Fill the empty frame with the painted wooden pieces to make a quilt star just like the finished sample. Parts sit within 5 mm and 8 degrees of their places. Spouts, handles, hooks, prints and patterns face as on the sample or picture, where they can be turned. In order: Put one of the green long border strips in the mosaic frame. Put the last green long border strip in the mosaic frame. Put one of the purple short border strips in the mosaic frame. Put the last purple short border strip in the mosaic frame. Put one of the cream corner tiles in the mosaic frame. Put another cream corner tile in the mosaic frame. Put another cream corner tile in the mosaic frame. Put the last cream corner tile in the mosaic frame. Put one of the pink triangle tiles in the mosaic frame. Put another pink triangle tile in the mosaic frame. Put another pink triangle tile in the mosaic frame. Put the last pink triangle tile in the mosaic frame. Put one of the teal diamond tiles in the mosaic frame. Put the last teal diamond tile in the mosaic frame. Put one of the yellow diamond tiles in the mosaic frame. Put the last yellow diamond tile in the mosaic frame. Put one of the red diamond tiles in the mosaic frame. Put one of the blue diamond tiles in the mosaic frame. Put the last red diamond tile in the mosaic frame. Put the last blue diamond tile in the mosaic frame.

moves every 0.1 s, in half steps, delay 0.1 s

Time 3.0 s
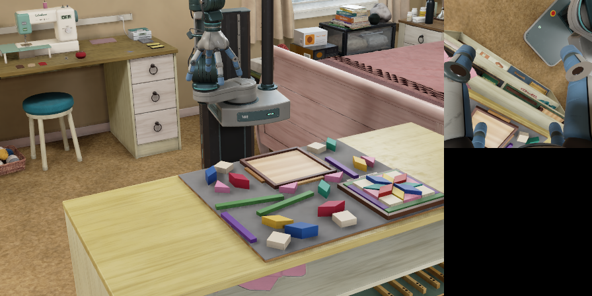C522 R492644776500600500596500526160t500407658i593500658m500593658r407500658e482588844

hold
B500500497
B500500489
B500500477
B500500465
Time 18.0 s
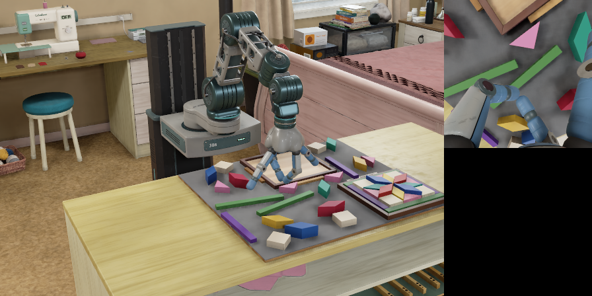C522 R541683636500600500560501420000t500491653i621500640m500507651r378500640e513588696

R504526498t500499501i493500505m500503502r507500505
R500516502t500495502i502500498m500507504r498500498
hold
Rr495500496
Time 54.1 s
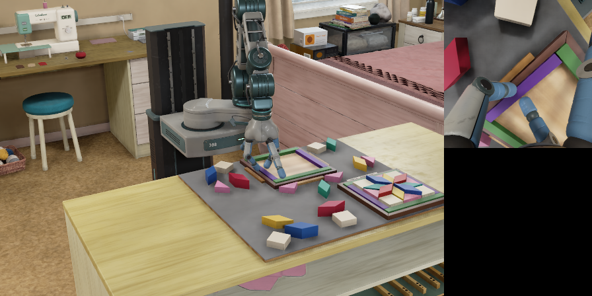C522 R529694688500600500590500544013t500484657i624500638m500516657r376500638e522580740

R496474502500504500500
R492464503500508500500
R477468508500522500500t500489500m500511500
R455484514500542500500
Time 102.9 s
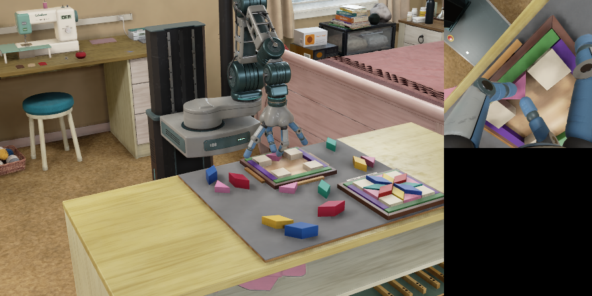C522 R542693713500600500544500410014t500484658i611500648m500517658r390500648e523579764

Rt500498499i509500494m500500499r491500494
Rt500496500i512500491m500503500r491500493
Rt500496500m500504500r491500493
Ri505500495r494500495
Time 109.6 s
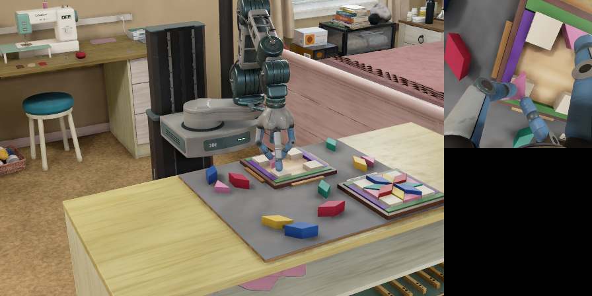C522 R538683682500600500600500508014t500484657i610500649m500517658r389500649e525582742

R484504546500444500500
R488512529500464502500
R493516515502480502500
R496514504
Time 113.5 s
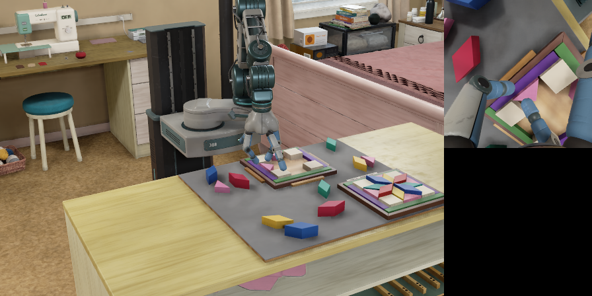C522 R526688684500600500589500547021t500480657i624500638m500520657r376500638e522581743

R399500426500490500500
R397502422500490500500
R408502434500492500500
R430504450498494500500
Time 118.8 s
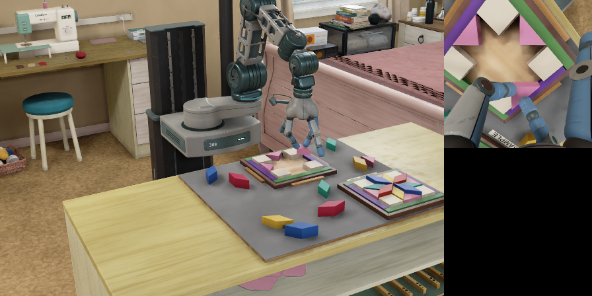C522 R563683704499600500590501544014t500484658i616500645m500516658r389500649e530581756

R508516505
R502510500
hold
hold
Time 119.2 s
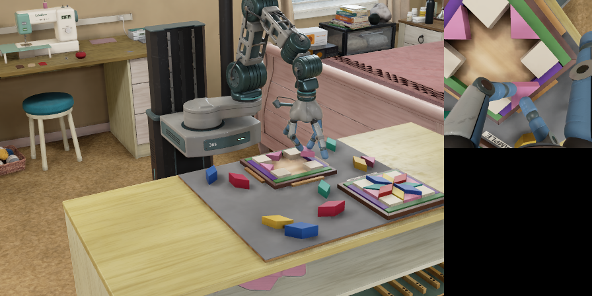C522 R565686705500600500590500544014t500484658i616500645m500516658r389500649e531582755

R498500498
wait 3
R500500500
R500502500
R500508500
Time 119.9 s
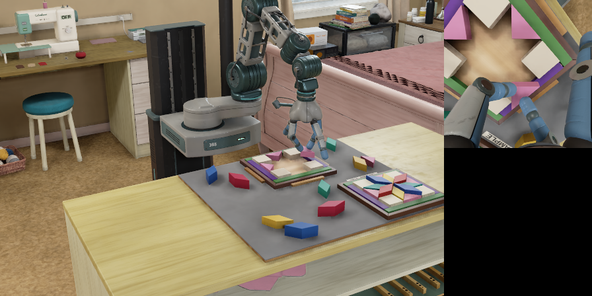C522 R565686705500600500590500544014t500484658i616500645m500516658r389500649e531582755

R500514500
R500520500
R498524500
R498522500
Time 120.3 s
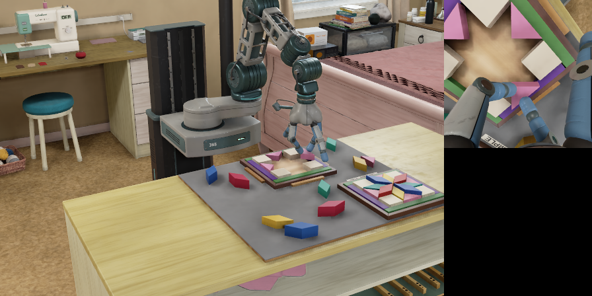C522 R565689705500600500590500544014t500484658i616500645m500516658r389500649e532582754

R500516500
R502508500
R502504502
R502502502
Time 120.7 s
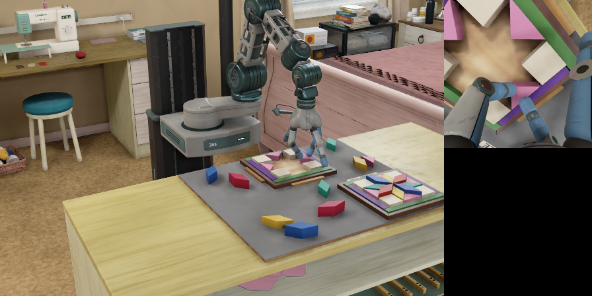C522 R565692705500600501590500544014t500484658i616500645m500516658r389500649e533583752

R502500502i501500499r499500499
Rt500502499i503500498m500497498r496500497
Rt500499499i506500495m500501499r491500493
Rt500497500i507500494m500504500r489500491
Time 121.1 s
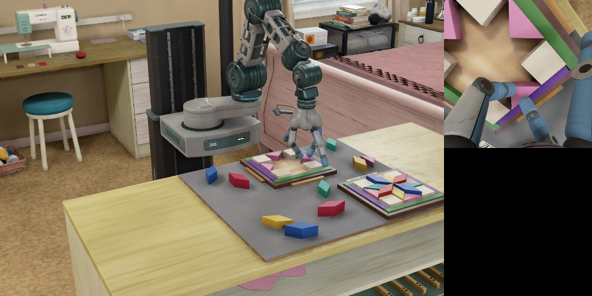C522 R565693705500600500590500544014t500483658i618500644m500516657r387500647e533583752

Rt500497500r491500492
Rt500497500r494500495
Rt500499500
Ri501500499
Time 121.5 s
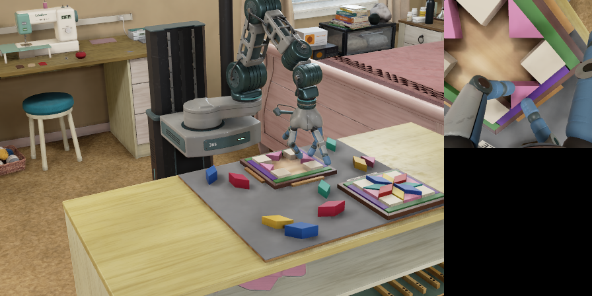C522 R565693705500600500590500544021t500480657i623500639m500520658r376500638e533583752

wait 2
R500492500
R500484500500502500500
R506476499498510500500
R512474499500520500500
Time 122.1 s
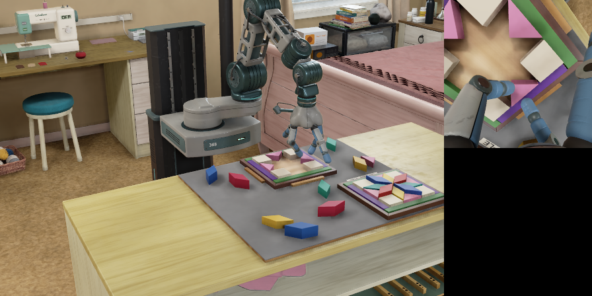C522 R565690705500600500590500543021t500480657i624500638m500520658r376500638e533583753

R524484498500540500500
R534494497500560500500
R544500498500572500500
R548500498500578500500
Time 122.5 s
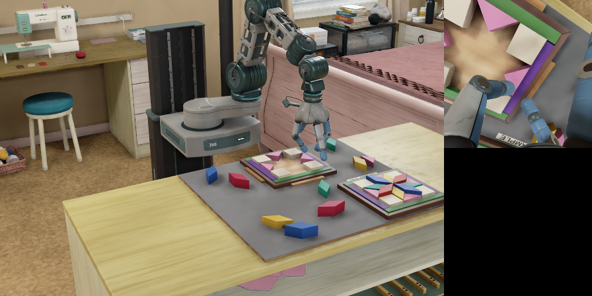C522 R571687705500600500599500511021t500480657i624500638m500520658r376500638e534583754

R548500496500582500500
R548500496500582498500
R548500498500582498500e524518494
R546500498500582500500e526520494
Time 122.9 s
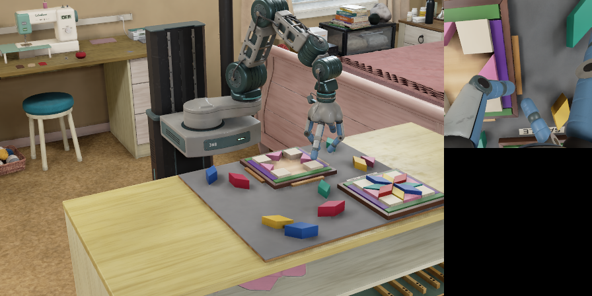C522 R581687704500600500589500454021t500480657i624500638m500520658r376500638e539585751

R548500498500580500500e525518492
R548500498500580498500e525516490
R548500498500582498500e525518490
R548500498500582498500
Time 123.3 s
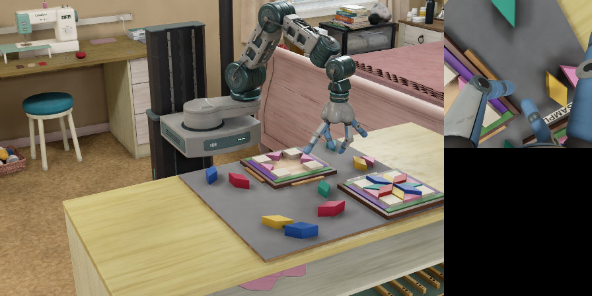C522 R591687704500600500547500412021t500480657i624500638m500520658r376500638e545589749

R548500496500582498500
R546500496500582500500
R546500498500580500500
R548500498500580498500
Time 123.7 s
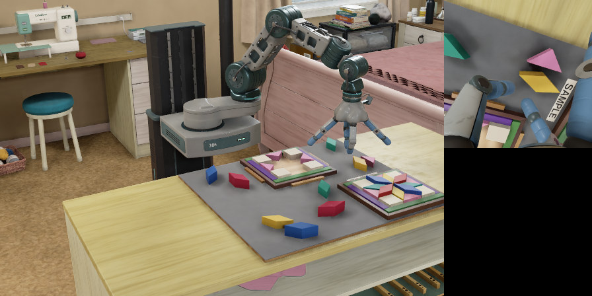C522 R601687704499600500490500401021t500480657i624500638m500520658r376500638e551593747

R548500496500582498500
R546500496500582500500
R546500496500580500500
R544500498498576498500e526528498
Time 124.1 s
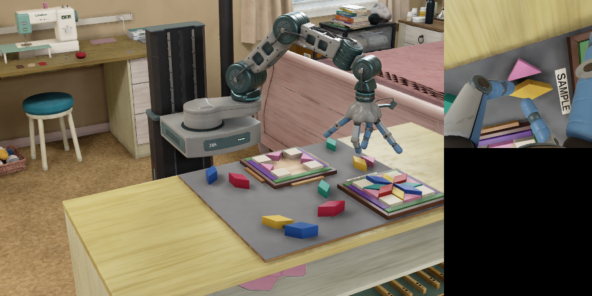C522 R611687703499600500436500423021t500480657i624500638m500520658r376500638e557598744

R536502497498560498500
R526506500500544498500
R514508499500524500500
R504508500500510500500
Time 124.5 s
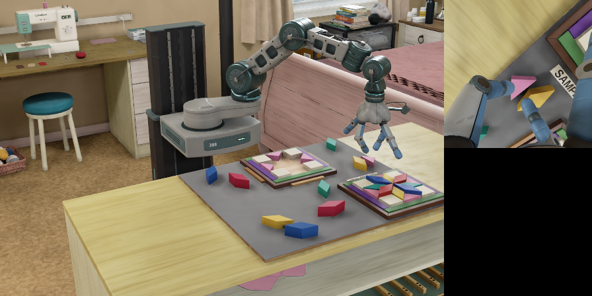C522 R618688703500600500411500455021t500480657i624500638m500520658r376500638e562603743

hold
hold
R500500498
hold
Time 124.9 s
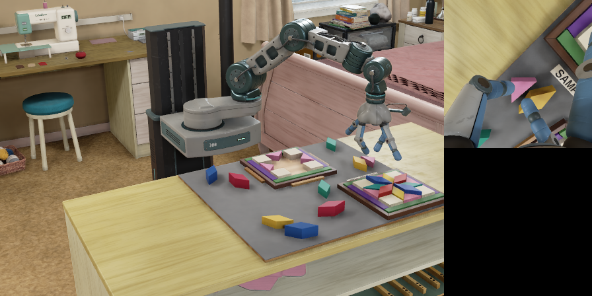C522 R619689703500600500410500457021t500480657i624500638m500520658r376500638e562604743

hold
R500504500
R500508500
R500516500
R500522500
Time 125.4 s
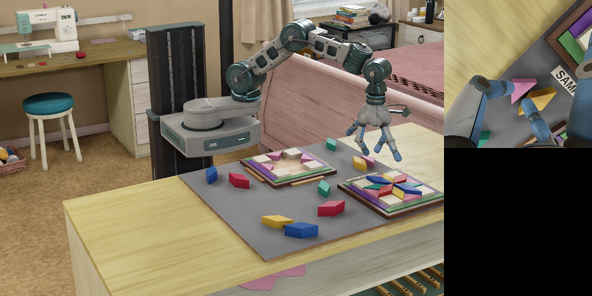C522 R619690703500600500410500456021t500480657i624500638m500520658r376500638e562604743

R500520500
R500512500
R498506500
hold
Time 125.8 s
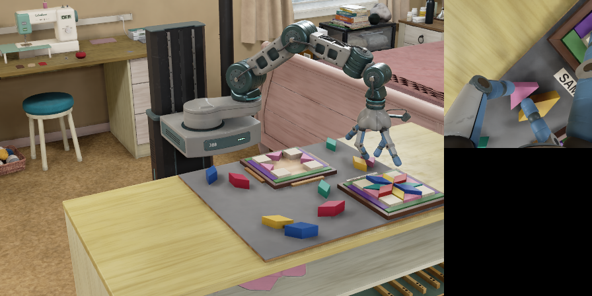C522 R619694703500600500410500456021t500480657i624500638m500520658r376500638e563605742

R500500500
Rt500505500m500495500
hold
R500500500t500505500m500495500
Rm500494500
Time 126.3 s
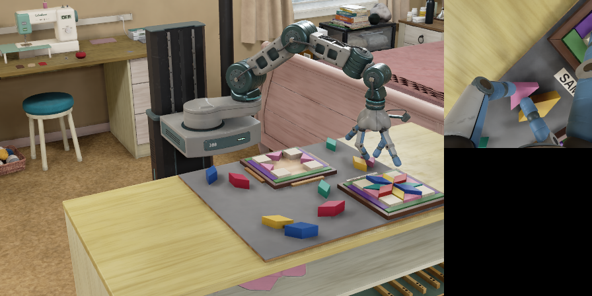C522 R619694703500600500410500456015t500483658i624500638m500517658r376500638e563605742

Rt500502499m500496498
Rt500505497i498500502m500492495r504500504
Rt500509495i494500505m500488492r507500506
Ri493500506m500487493
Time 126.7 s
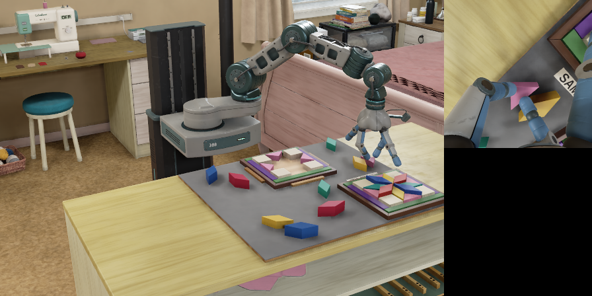C522 R619694703500600500410500456014t500484658i623500639m500516658r378500640e563605742

Ri493500506r507500505
Ri493500505r507500505
Ri493500505r507500505
Ri493500505r507500505
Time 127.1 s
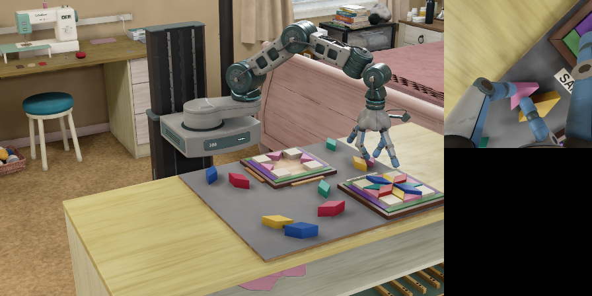C522 R619694703500600500410500456014t500484658i614500646m500517658r386500646e563605742

Ri493500505r507500505
Ri493500505r507500504
R500496500t500507496i496500503m500489494r507500504
R500488500t500506497i499500500m500490495r506500503
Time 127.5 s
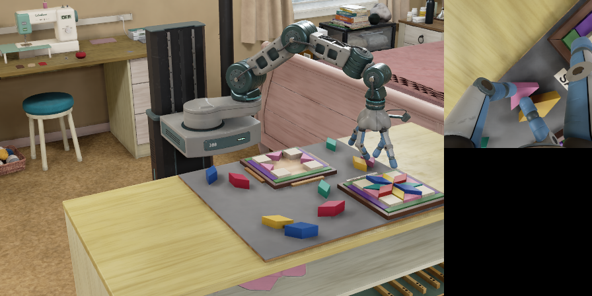C522 R619694703500600500410500456014t500484658i606500652m500517658r395500652e563605742

R500470500t500505498i504500497m500491496r505500503
R498450500i506500496m500492496r501500501
R490446497500494500500t500504498i506500496m500493497r498500499
R473460490500482500500i505500496r496500497
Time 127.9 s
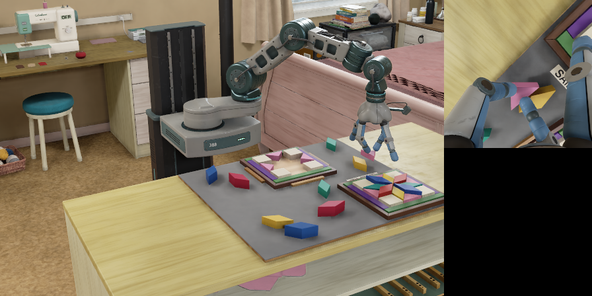C522 R618687703500600500410500456014t500484658i610500650m500517658r399500654e562603743

R448480482500464500500i504500497r495500497
R422492475500444500500m500494497r495500497
R403498470500430500500i502500498r496500498
R393498467500422502500i502500498r496500498e446470505
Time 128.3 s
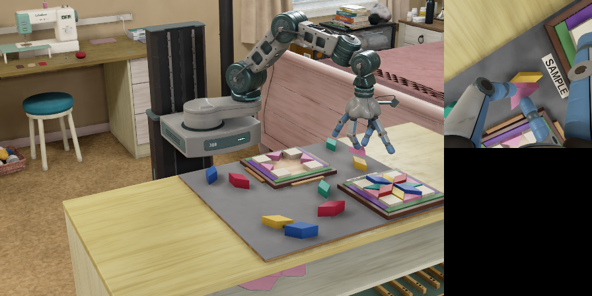C522 R606683699500600500428500430014t500484657i614500647m500517658r394500651e555597744

R391498467500420502500t500503499r497500498e448474504
R391500467500420502500e450476502
R391500465500420502500i501500499r499500499
R389500465500418502500r499500499
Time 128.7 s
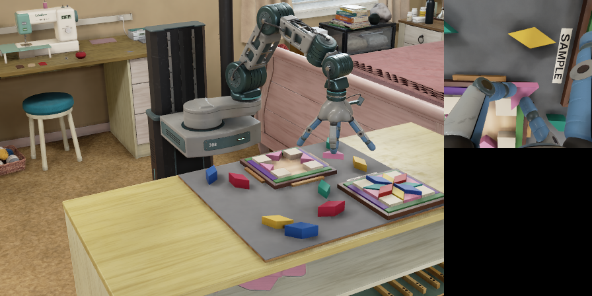C522 R583683692501600500478500403014t500484658i616500645m500517658r390500649e543590745

R395500469500422502500
R401500470500428502500i498500502
R422504475500442502500
R448512482500462502500
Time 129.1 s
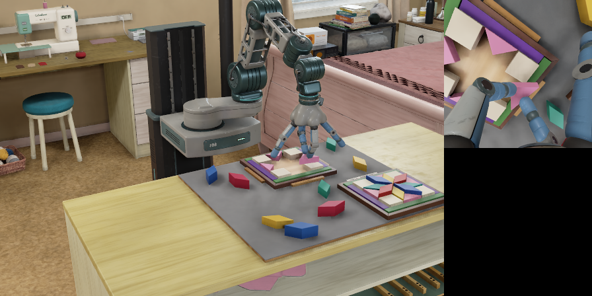C522 R562683685501600500531499405014t500484658i615500646m500516658r390500648e534586744

R475516492500480502500i501500499r499500500
R492516499500492502500
R498510500
R500504500
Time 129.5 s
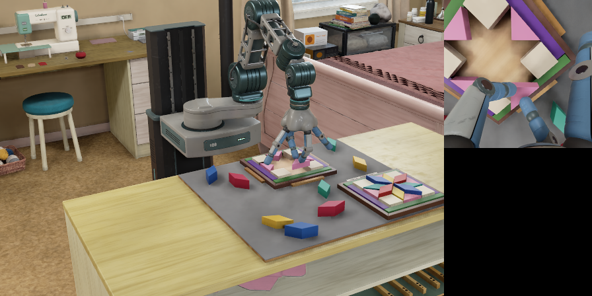C522 R557686683500600500544500410014t500484658i615500646m500516658r388500648e532586742

Ri501500499r499500499
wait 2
R500500500r501500500
R500502500
R500508500
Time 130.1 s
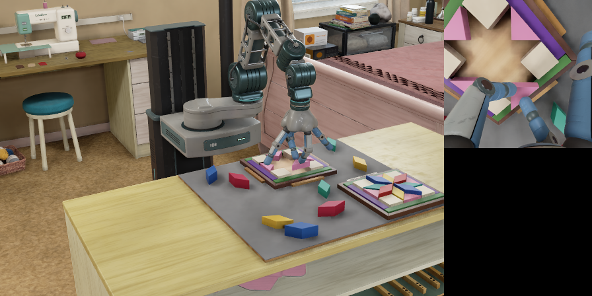C522 R557686683500600500544500410014t500484658i616500645m500516658r388500648e533586742

R500514500
R500520498
R500524498
R500522500
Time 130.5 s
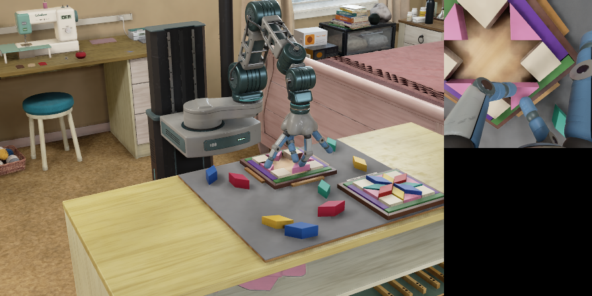C522 R557689683500600500544500410014t500484658i616500645m500516658r389500648e533587740

R500516500
R500508500
R500504498
hold
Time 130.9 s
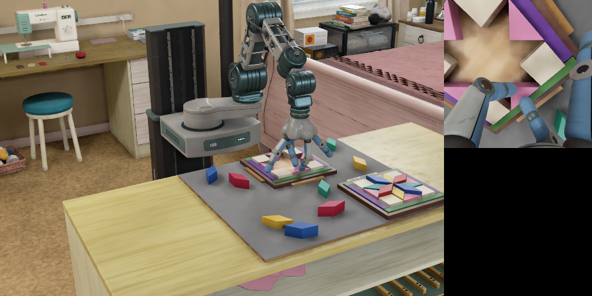C522 R557692683500600500544500410014t500484658i616500645m500516658r389500648e534588739

hold
Rt500502499i502500498m500497499r496500498
Rt500499499i506500495m500501499r491500494
Rt500497500m500504500r488500491
Rt500496500i505500495
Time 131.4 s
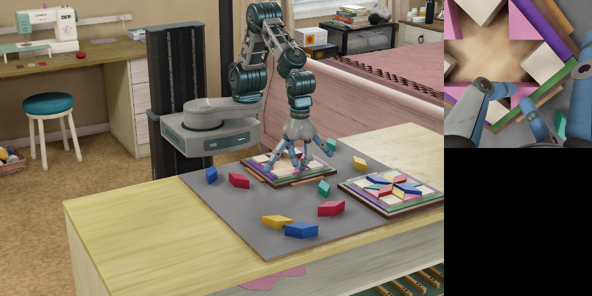C522 R557693683500600500544500410014t500483657i619500642m500516657r383500644e534588738

Ri504500497
Rt500499500
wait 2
R500494500
R502484498500498500500
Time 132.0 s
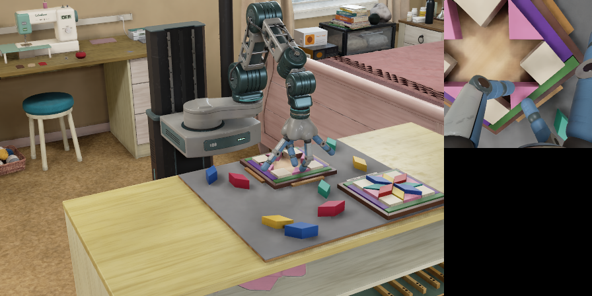C522 R557693683500600500544500410021t500480657i624500638m500520657r376500639e534588738

R505476490500492500500
R512474477500484500500
R526482450500466500500
R538494427502448500500e523530440
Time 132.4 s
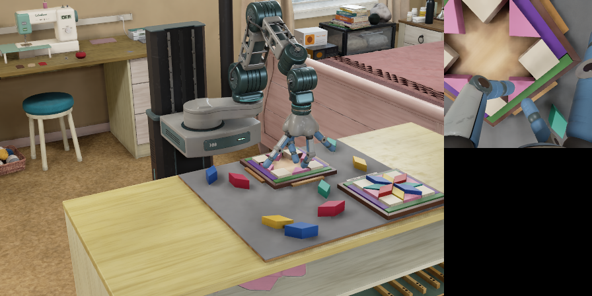C522 R558688681500600500549500413021t500480657i624500638m500520657r376500639e534587738

R546502408502436500500
R548502404500432500500
R543502414498440498500
R534502433498452498500
